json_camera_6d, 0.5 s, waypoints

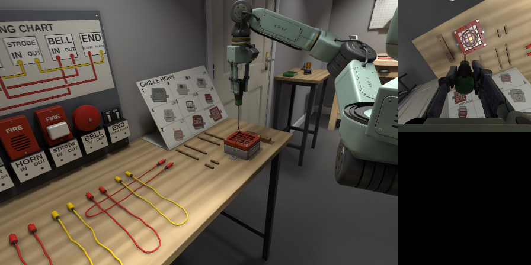R 152 -167 813, 6 90 43, -91 22 -35, 31. Base. Camera 449, -6 -90 -44
{"arm": {"position": [0.152, -0.167, 0.813], "rotation": [0.409, 0.376, -0.831, -0.911, 0.224, -0.347], "gripper": 0.031}, "base": [0.000, 0.000, 0.000]}

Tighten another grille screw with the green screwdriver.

{"arm": {"position": [0.152, -0.163, 0.815], "rotation": [0.525, 0.343, -0.779, -0.850, 0.271, -0.453], "gripper": 0.022}, "base": [0.000, 0.000, 0.000]}
